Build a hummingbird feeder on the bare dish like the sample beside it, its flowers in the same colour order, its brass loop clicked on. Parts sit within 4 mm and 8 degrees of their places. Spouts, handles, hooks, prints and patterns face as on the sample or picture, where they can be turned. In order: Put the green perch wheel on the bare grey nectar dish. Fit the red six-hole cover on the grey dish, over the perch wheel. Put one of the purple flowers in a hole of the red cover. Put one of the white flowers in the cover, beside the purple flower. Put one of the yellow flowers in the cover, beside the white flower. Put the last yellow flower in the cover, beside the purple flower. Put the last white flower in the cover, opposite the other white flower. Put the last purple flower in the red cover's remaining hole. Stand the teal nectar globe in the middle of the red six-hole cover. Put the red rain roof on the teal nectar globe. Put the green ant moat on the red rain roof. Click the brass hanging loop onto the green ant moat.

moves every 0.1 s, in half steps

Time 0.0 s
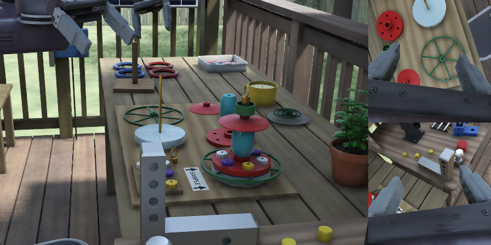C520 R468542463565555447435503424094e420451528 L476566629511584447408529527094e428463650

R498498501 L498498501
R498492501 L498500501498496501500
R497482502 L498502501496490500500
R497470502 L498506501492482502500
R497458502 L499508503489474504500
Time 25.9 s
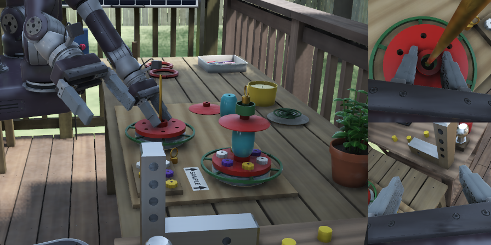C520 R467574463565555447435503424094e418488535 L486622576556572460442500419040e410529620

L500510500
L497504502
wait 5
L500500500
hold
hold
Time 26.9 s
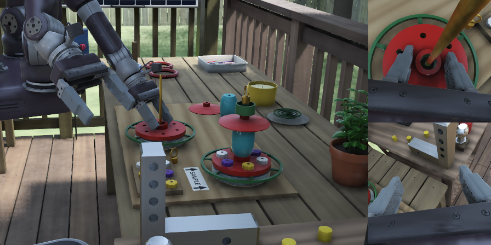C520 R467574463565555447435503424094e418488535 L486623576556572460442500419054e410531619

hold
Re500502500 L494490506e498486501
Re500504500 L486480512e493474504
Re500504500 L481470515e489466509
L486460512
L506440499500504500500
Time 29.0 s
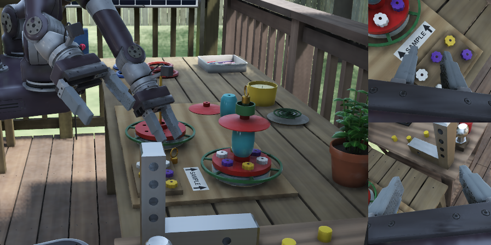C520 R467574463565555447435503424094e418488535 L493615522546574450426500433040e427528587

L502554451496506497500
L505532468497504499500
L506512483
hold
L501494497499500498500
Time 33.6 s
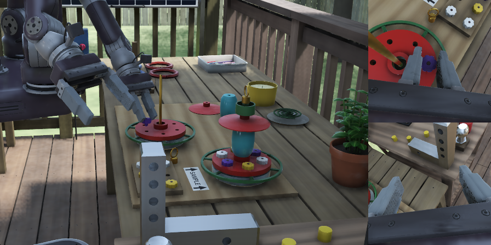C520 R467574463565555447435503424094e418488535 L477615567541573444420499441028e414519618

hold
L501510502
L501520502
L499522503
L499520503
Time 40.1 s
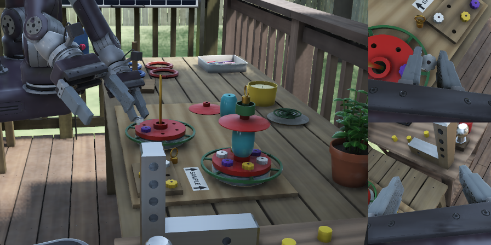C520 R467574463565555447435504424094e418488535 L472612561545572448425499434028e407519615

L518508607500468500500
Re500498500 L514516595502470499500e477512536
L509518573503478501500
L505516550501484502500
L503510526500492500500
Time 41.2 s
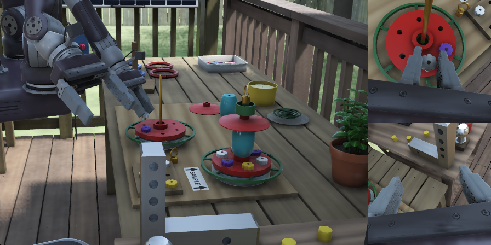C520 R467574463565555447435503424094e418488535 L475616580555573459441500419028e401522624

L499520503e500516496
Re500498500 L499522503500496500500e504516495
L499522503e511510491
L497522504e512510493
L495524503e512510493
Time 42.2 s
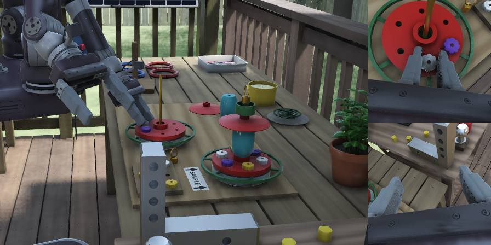C520 R467574463565555447435504424094e418488534 L474623580558572461444500417028e404526622

L497496499e503490496
L498496501500500500510e501496497
L501494502500500500507e500496500
Re497502504 Le503492498
L500496500
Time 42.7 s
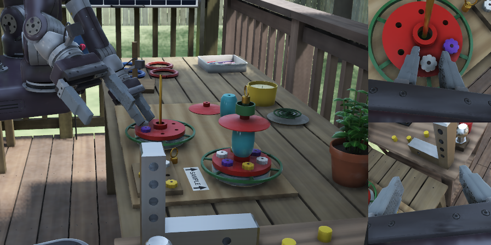C520 R467574463565555447435503424094e419487534 L474622580557573462444500417035e404524621

L498498501
hold
hold
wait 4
L500500500
hold
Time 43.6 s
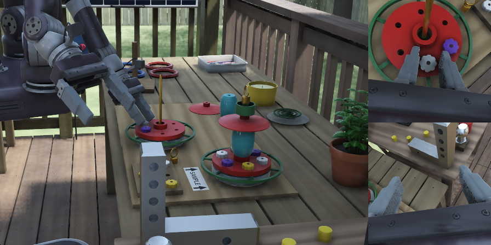C520 R467574463565555447435503424094e418488535 L474622580556573461444500417035e404524621

L499500503
hold
hold
L498486501e499490498
Re501502502 L500474500e497476499
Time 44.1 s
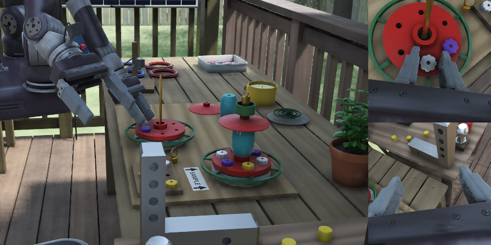C520 R467574463565555447435504424094e418487534 L474620580557573461444500417035e404523621

L497466495500502500500e494474501
Re500504500 L492466486500504500500e492474498
L485466456500514500500
L476474424500526500505
L481480401500532500500
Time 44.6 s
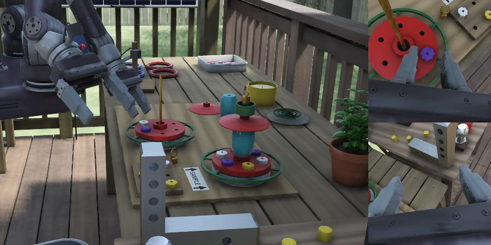C520 R467574463565555447435503424094e418488535 L471613568552573455434500425040e404517619

L489486389500534500500
L500496388498536501500
L509504388498538501500
L515510391498536501500
L518514392497536499500
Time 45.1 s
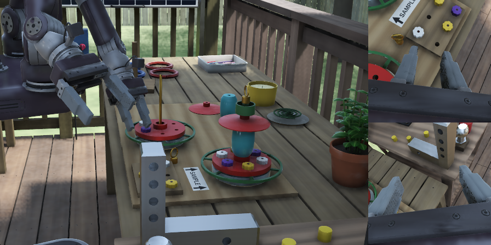C520 R467574463565555447435503424094e418488535 L473613539535573442414500449040e416517603

L520522395497536499500
L521528397497536499500
L518534405498534501500
L513536417498530501500
L507532439499522498500
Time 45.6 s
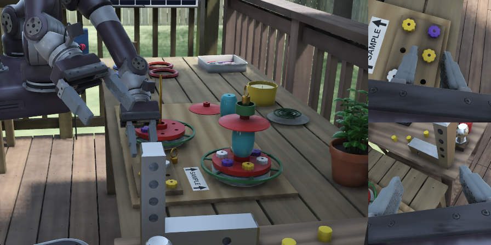C520 R468574463565555447435503424094e418488535 L478622515516573434403499476040e428532589

L504522461499516498500
L503510480
L502504495
hold
hold
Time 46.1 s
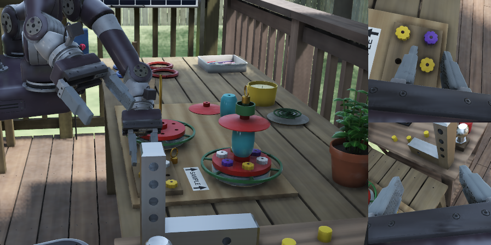C520 R467574463565555447435503424094e418488535 L479624511513573433402500481040e430539587

L500512500
L498526501
L498532501498500501500
L499528503
L499518503
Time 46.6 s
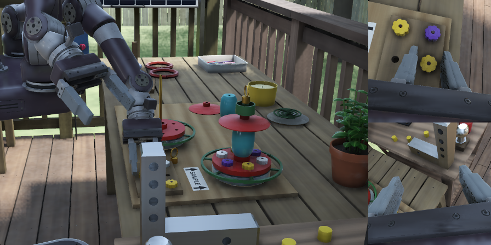C520 R467574463565555447435503424094e418488535 L479631511512573432402499481040e431544586

hold
hold
L499496503499500498476
hold
L499498503500500500500
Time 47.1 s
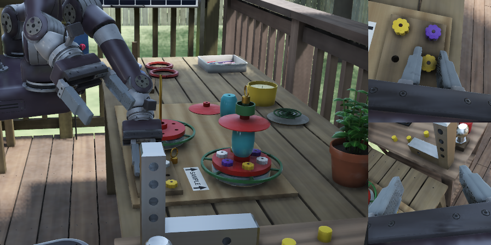C520 R467574463565555447435503424094e418488535 L479631511513572432402500481027e431545586

L498500501
hold
hold
hold
L499486503
L499474503
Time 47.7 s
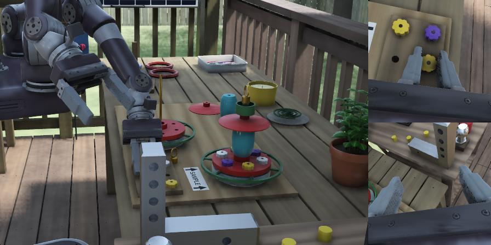C520 R467574463565555447435503424094e418488535 L479629511513572432402499481027e431544586

L499464507
L498462517500496500500
L496458546500490500500
L494458576500484500500
L488462598500480500500
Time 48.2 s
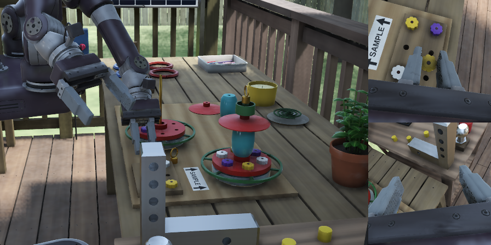C520 R468574463565555447435504424094e418488535 L478619522519572433404500473027e429531591

L484468607501478502500
L482474611503478501500
L480478612503478501500
L480482612501476502500
L483484613501476502500
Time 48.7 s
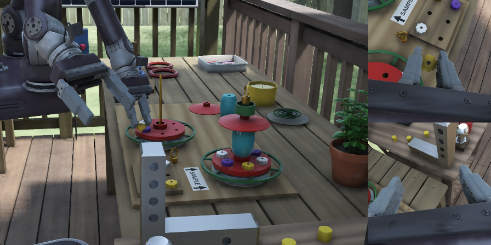C520 R467574463565555447435504424094e418488535 L473612550532572438412499453027e421516606

L486488615501478502500
L491492615500478500500
L501498616502476499500
L513504614503476501500
L536514597501478502500
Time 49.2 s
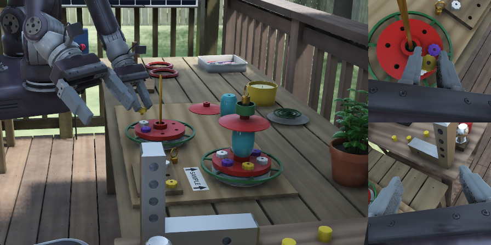C520 R467574463565555447435504424094e418488535 L473611579543572446423499436027e414510621

L554522577501480502500
L554522548502482499500
L541518525502488499500
L524508510
hold
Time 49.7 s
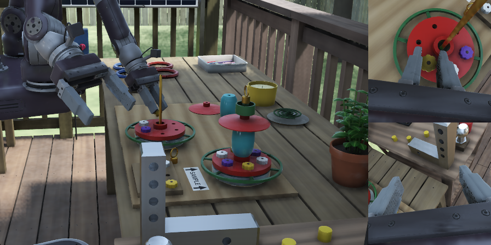C520 R468574463565555447435503424094e418488535 L484616588548573451430499429027e420514625

L501498502499498498500
hold
hold
L498510501500504500500
L498520501500506500500
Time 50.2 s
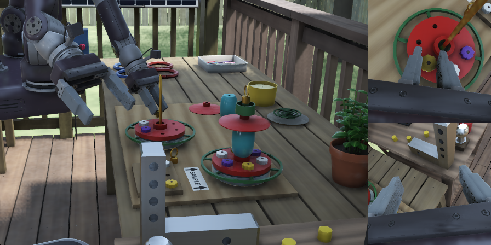C520 R467574463565555447435503424094e418488535 L484617588548572451429500430027e421515625

L498524501
L498520501500502500500
L498520501
L497520502
L495522503
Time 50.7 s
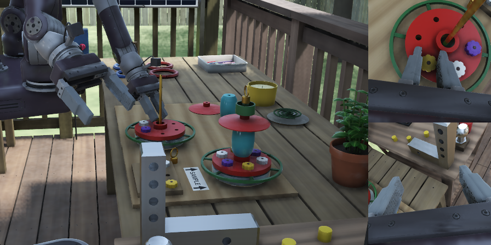C520 R467574463565555447435503424094e418488535 L484623588548572450428500431028e423519625

L495522503
L495522503
L495518503
L497510502
L498500501
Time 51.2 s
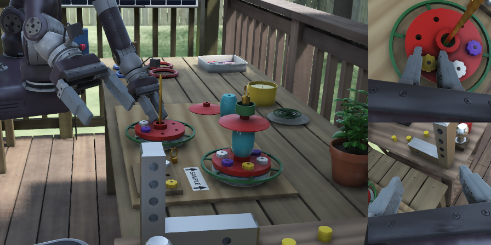C520 R467574463565555447435504424094e418488534 L483623588548572450428500431028e424520625

L498498501
L498498501501500502510
L499498503500500500507
L501496502
hold
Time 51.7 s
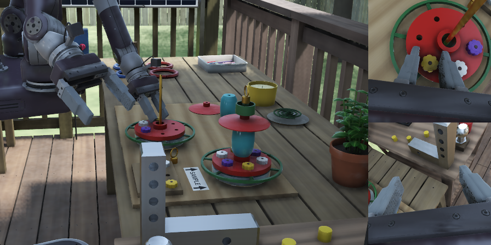C520 R467574463565555447435503424094e418488535 L484623588548573450428500431034e424520625

L500496500
hold
L498498501
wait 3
R510506515501496502500 L498486501
R524516530502490503461e510500492 L498474501e494490501
R539532549501482506500 L497464502
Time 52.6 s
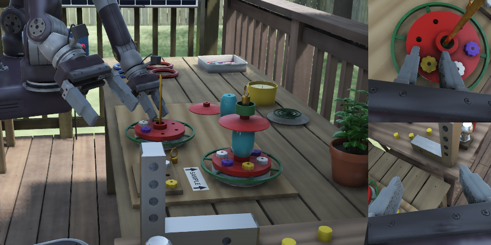C520 R470576466565556449437503422080e419488534 L484620588548572450428500431034e422518625

R550548561502476508500e510506492 L490460506e487462505
R557562569503472510500 L468458516
R558570571503470510500 L447462525
R554576568503468510500 L446474523
R550582566503468510500 L459490516
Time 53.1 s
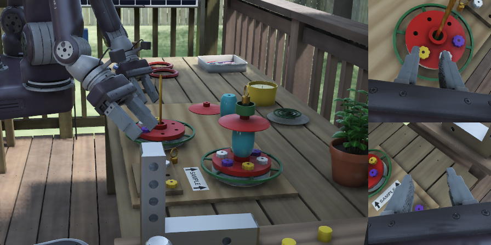C520 R484592483570563467457500410055e427494529 L475610591548572450428500430034e414508628

R549586564503470510500 L478500510
R547588561503470510500
R543586556503470510500
R534580550503472510500 L498500501
R523562537502480508500
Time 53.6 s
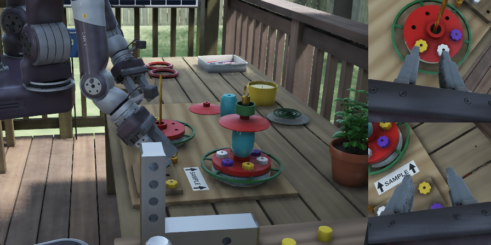C520 R496615498570570487482500402055e442508519 L472611592548573450428500431034e413507629

R514542524502486503500
R507520512501492502500
R501506506
hold
hold
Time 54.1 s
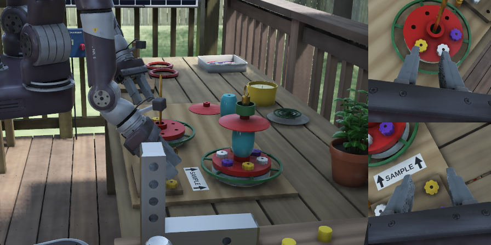C520 R498621501569572492489500401055e446513518 L472611592548573450428500431034e413507629

R499514503500500500484
R502530503501502497500
R502538503
R499534503
R497520502
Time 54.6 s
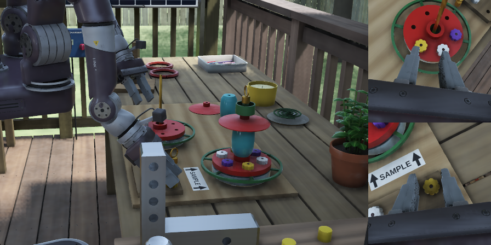C520 R499628501570571492488501401039e446520518 L472611592548573450428500431034e413507629

hold
hold
R498498501500500500476
hold
hold
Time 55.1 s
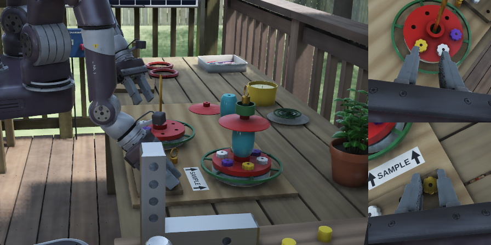C520 R498629501570571492488501401027e446521518 L472611592548573450428500431034e413507629

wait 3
R498486501
R498474501
R498464505500496500500e481474520
R499460514500492500500e478474526
R496460534500482500500e479472523
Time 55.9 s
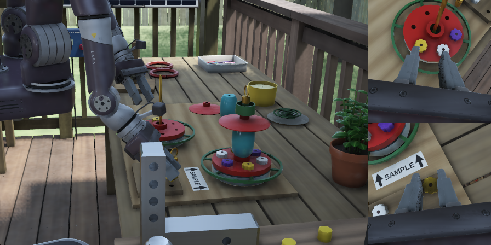C520 R498623502570571494490501400027e443516521 L472611592548573450428500431034e412507629

R495462553500470500500
R493466566500462500500
R492470573502458499500
R493472577502458499500
R489476579502458499500
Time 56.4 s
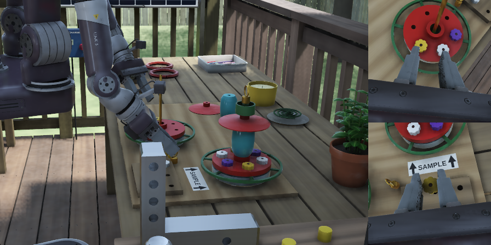C520 R496615519568572515521500402027e440508526 L472611592548573450428500431034e413507628

R489478579502458499500
R489482579502458499500
R489486579500458500500
R488490582500458500500
R487494583503458501500
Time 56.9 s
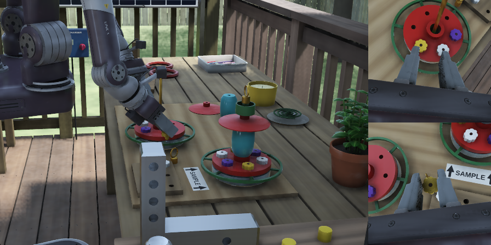C520 R494611539558572538555500417027e441504531 L472611592548573450428500431034e413507628

R486498581503458501500
R486502578502458499500
R486506578502458499500
R484510575502460499500
R487514567500464500500
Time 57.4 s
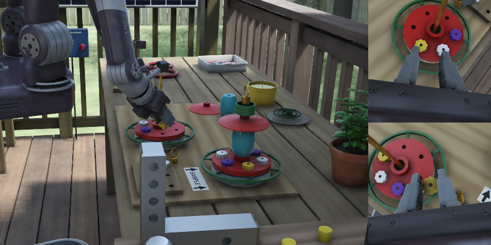C520 R490612559540572557581500442027e447505535 L472611592548573450428500431034e413507628

R490514551500472500500
R492510534500480500500
R494504517502490499500
hold
hold
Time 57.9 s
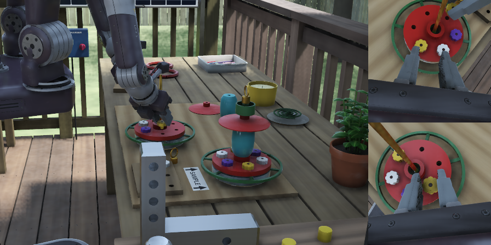C520 R489615567531572562589501455027e451508538 L472611592548573450428500431034e413507628

hold
R501508502500502500500
R503516501498504501500
R502520499
R498518501e500516500
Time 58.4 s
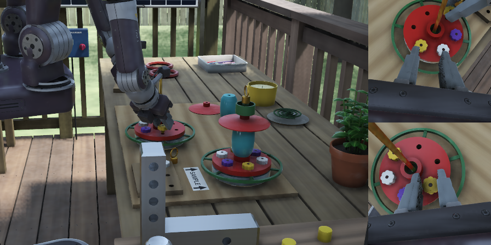C520 R489618567532572562588501453027e452510537 L472611592548573450428500431034e413507628

R498518501e497520502 Le497502499
R497518502 L497498502
R497518502
R497518502
R497512502
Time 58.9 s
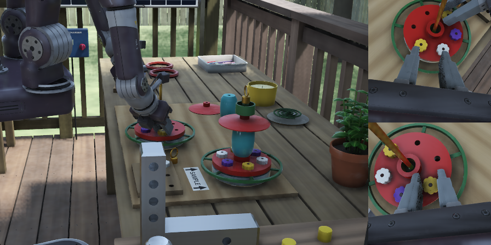C520 R489621567533571562588500453028e453514537 L472610593548572450428500431034e412507629

hold
R497506502
R498498501
hold
R498498501500500500510
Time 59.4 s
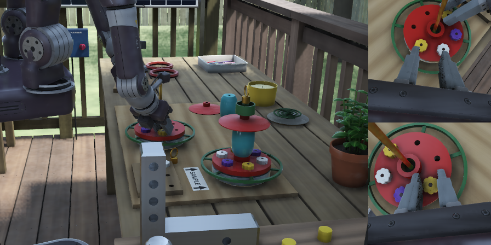C520 R489621567532572561588501453027e452514537 L472611592548573450428500431034e412508629

R498496501499500498507
R498494501
hold
hold
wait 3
R498486501
